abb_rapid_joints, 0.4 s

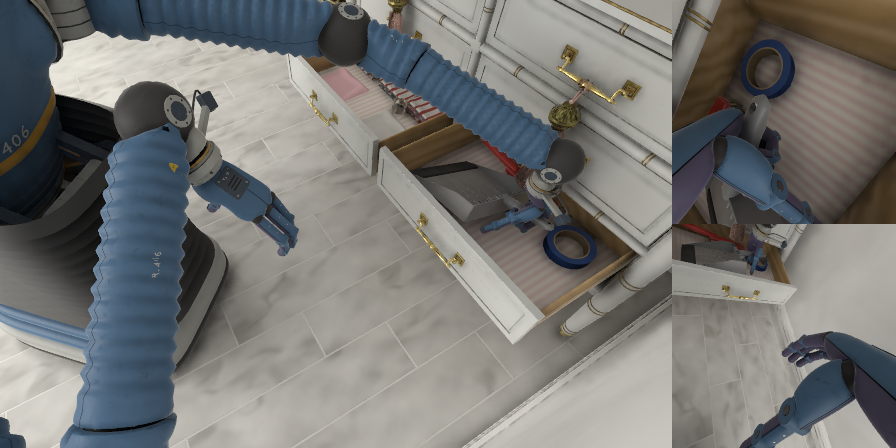R joints 97 28 -67 138 56 -116 100, 536 3 586, -19 9 -98, 98 -9 -20, 116, tips 15 -27 139, 23 111 142, 6 111 142, -11 112 137. L joints 107 23 -95 42 84 -76 52, 1013 274 331, -51 -24 -83, -69 -46 56, 45, tips 11 29 137, 19 -33 67, 6 -30 67, -3 -15 70. Torso joints 15. Camera 790 -312 1108, -18 55 -82, 96 26 -3
T_ROB_R: MoveAbsJ [96.8,27.8,-67.1,138.0,56.1,-115.8,100.1], vmax, fine, tool0;
T_ROB_R: g_MoveTo 116.2;
T_ROB_R: Set_thumb [15.1,-27.1,138.7];
T_ROB_R: Set_index [23.0,110.8,142.2];
T_ROB_R: Set_middle [6.0,111.0,142.1];
T_ROB_R: Set_ring [-10.5,111.6,137.4];
T_ROB_L: MoveAbsJ [107.0,22.5,-94.7,41.7,84.2,-75.8,52.3], vmax, fine, tool0;
T_ROB_L: g_MoveTo 45.2;
T_ROB_L: Set_thumb [10.6,28.7,137.5];
T_ROB_L: Set_index [19.0,-32.9,66.8];
T_ROB_L: Set_middle [5.6,-30.1,67.4];
T_ROB_L: Set_ring [-3.0,-14.7,70.5];
Set_torso [15.0];

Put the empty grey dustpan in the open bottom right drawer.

T_ROB_R: MoveAbsJ [96.7,27.7,-67.2,137.9,56.1,-115.8,100.0], vmax, fine, tool0;
T_ROB_R: Set_index [23.1,110.7,142.2];
T_ROB_R: Set_middle [6.1,110.9,142.1];
T_ROB_R: Set_ring [-10.6,111.5,137.5];
T_ROB_L: MoveAbsJ [108.1,26.9,-99.2,53.6,74.5,-68.5,65.5], vmax, fine, tool0;
T_ROB_L: g_MoveTo 46.6;
T_ROB_L: Set_thumb [10.5,28.1,138.2];
T_ROB_L: Set_index [20.2,-34.3,66.9];
T_ROB_L: Set_middle [5.4,-31.4,67.4];
T_ROB_L: Set_ring [-1.6,-12.6,67.5];
